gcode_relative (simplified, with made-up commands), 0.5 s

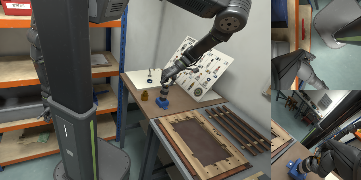R 225 -318 920, -4 7 -100, -76 65 8, 1, tips 15 28 90, 16 47 91, 5 38 54, -8 35 48, -18 34 44. L -111 273 625, -81 -5 -58, -56 -18 81, 81, tips 13 10 103, 18 -89 104, 3 -90 105, -11 -90 102, -24 -88 86. Base. Camera -521 -512 1375, 75 37 -55, 49 -87 9

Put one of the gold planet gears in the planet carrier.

T1 G91 G1 X0.4 Y0.2 Z-4.4 A0.0 B0.0 C0.0 S0.3
